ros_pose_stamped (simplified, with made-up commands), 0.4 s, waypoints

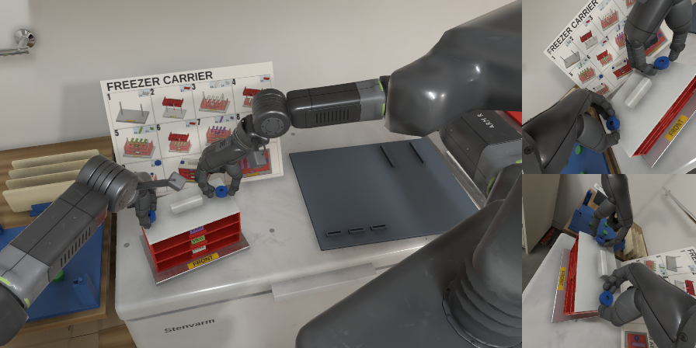R 524 -19 139, 0 0 -100, 59 81 0, 29, tips 15 25 124, 24 69 126, 7 68 125, -10 40 63, -21 39 58. L 543 141 141, -1 0 -100, -90 44 0, 29, tips 15 -25 124, 24 -69 125, 7 -69 125, -9 -40 63, -21 -39 57. Base. Camera -43 246 782, 61 -39 -69, -54 -84 0
right_pose: {position: {x: 0.5241, y: -0.0187, z: 0.1388}, orientation: {x: -0.310, y: -0.951, z: 0.002, w: 0.000}}
right_gripper: {position: 0.0287}
right_thumb: {thumb_x: 0.0151, thumb_y: 0.0250, thumb_z: 0.1242}
right_index: {index_x: 0.0240, index_y: 0.0689, index_z: 0.1257}
right_middle: {middle_x: 0.0066, middle_y: 0.0684, middle_z: 0.1254}
right_ring: {ring_x: -0.0096, ring_y: 0.0398, ring_z: 0.0626}
right_little: {little_x: -0.0214, little_y: 0.0391, little_z: 0.0578}
left_pose: {position: {x: 0.5429, y: 0.1412, z: 0.1408}, orientation: {x: 0.529, y: -0.849, z: 0.000, w: 0.003}}
left_gripper: {position: 0.0290}
left_thumb: {thumb_x: 0.0148, thumb_y: -0.0247, thumb_z: 0.1244}
left_index: {index_x: 0.0238, index_y: -0.0688, index_z: 0.1254}
left_middle: {middle_x: 0.0065, middle_y: -0.0686, middle_z: 0.1253}
left_ring: {ring_x: -0.0093, ring_y: -0.0398, ring_z: 0.0634}
left_little: {little_x: -0.0212, little_y: -0.0386, little_z: 0.0575}
base: {forward: 0.0000, left: 0.0000, turn_left: 0.000}

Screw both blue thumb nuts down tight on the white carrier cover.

right_pose: {position: {x: 0.5247, y: -0.0187, z: 0.1396}, orientation: {x: 0.021, y: -1.000, z: 0.000, w: -0.002}}
right_thumb: {thumb_x: 0.0145, thumb_y: 0.0244, thumb_z: 0.1248}
right_index: {index_x: 0.0246, index_y: 0.0690, index_z: 0.1257}
right_middle: {middle_x: 0.0066, middle_y: 0.0684, middle_z: 0.1255}
right_ring: {ring_x: -0.0096, ring_y: 0.0398, ring_z: 0.0656}
right_little: {little_x: -0.0213, little_y: 0.0391, little_z: 0.0588}
left_pose: {position: {x: 0.5438, y: 0.1403, z: 0.1403}, orientation: {x: 0.781, y: -0.625, z: 0.000, w: 0.001}}
left_gripper: {position: 0.0287}
left_thumb: {thumb_x: 0.0149, thumb_y: -0.0247, thumb_z: 0.1244}
left_index: {index_x: 0.0239, index_y: -0.0688, index_z: 0.1255}
left_middle: {middle_x: 0.0065, middle_y: -0.0683, middle_z: 0.1254}
left_ring: {ring_x: -0.0099, ring_y: -0.0398, ring_z: 0.0655}
left_little: {little_x: -0.0211, little_y: -0.0386, little_z: 0.0586}
base: {forward: -0.0001, left: 0.0001, turn_left: 0.000}
